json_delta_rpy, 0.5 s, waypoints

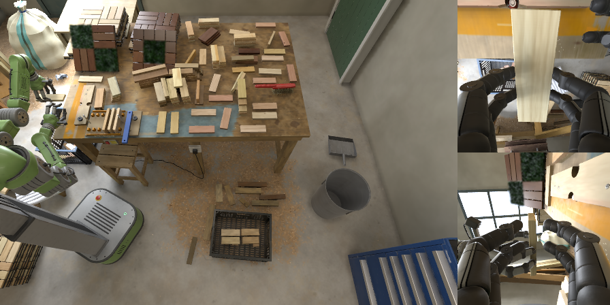R 453 336 881, 86 49 -15, -13 -8 -99, 28, tips 18 -22 147, 18 22 147, -18 22 147, -18 -22 147. L 484 448 881, -8 -5 -100, -86 -49 10, 43, tips 18 29 146, 18 -30 146, -18 -30 146, -18 29 146. Base. Camera 127 -971 2091, 40 20 -89, 47 -88 2

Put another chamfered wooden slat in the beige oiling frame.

{"right": {"position": {"x": 8.1, "y": 26.8, "z": -0.4}, "rotation": {"roll": 1.2, "pitch": -2.2, "yaw": -0.2}, "thumb": {"thumb_x": 0.0, "thumb_y": -0.1, "thumb_z": 0.0}, "index": {"index_x": 0.0, "index_y": 0.2, "index_z": 0.1}, "middle": {"middle_x": 0.0, "middle_y": -0.6, "middle_z": 0.4}, "ring": {"ring_x": 0.0, "ring_y": -0.2, "ring_z": 0.1}}, "left": {"position": {"x": -0.4, "y": -0.6, "z": 1.1}, "rotation": {"roll": -0.6, "pitch": 0.4, "yaw": -0.1}, "grip": 0.23, "thumb": {"thumb_x": 0.1, "thumb_y": -26.2, "thumb_z": -9.3}, "index": {"index_x": 0.0, "index_y": 37.4, "index_z": -15.4}, "middle": {"middle_x": 0.0, "middle_y": 37.7, "middle_z": -15.5}, "ring": {"ring_x": 0.0, "ring_y": -38.0, "ring_z": -16.3}}, "base": {"forward": -0.1, "left": 0.0, "turn_left": 0.0}}
